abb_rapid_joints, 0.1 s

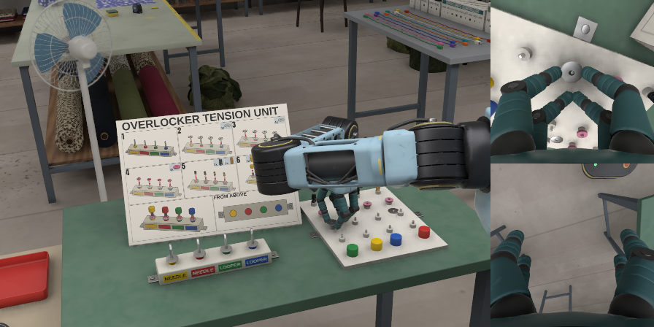R joints -1 119 18 123 -57 87 127, 361 -307 279, 0 0 -100, 0 100 0, 112, tips 19 -66 131, 19 66 131, -19 66 131, -19 -66 131. L joints 57 69 -70 103 -104 82 67, 449 343 32, 0 0 -100, 82 57 0, 21, tips 19 18 131, 19 -20 131, -19 -5 131, -19 7 131. Torso joints 722. Base. Camera -801 492 770, 90 5 -42, 3 -100 -5
T_ROB_R: MoveAbsJ [-1.5,119.0,18.3,122.6,-57.0,87.1,126.9], vmax, fine, tool0;
T_ROB_R: g_MoveTo 111.7;
T_ROB_R: Set_thumb [18.6,-65.9,131.2];
T_ROB_R: Set_index [18.6,65.7,131.2];
T_ROB_R: Set_middle [-18.6,65.7,131.2];
T_ROB_R: Set_ring [-18.6,-65.7,131.2];
T_ROB_L: MoveAbsJ [57.3,68.7,-69.9,102.7,-103.5,82.2,67.4], vmax, fine, tool0;
T_ROB_L: g_MoveTo 21.2;
T_ROB_L: Set_thumb [18.6,17.8,130.7];
T_ROB_L: Set_index [18.6,-19.5,130.6];
T_ROB_L: Set_middle [-18.6,-5.2,130.8];
T_ROB_L: Set_ring [-18.6,7.0,130.6];
Set_torso [721.8];
Set_base [0.0,0.0,0.0];

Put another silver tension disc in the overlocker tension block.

T_ROB_R: MoveAbsJ [-1.4,119.0,18.2,122.6,-57.0,87.1,126.9], vmax, fine, tool0;
T_ROB_L: MoveAbsJ [59.6,72.0,-67.7,105.3,-100.5,85.9,65.0], vmax, fine, tool0;
T_ROB_L: g_MoveTo 6.2;
T_ROB_L: Set_thumb [18.6,14.9,129.6];
T_ROB_L: Set_index [18.6,-13.5,128.9];
T_ROB_L: Set_middle [-18.6,1.9,127.9];
T_ROB_L: Set_ring [-18.6,0.1,127.7];
Set_base [-0.1,0.1,0.0];
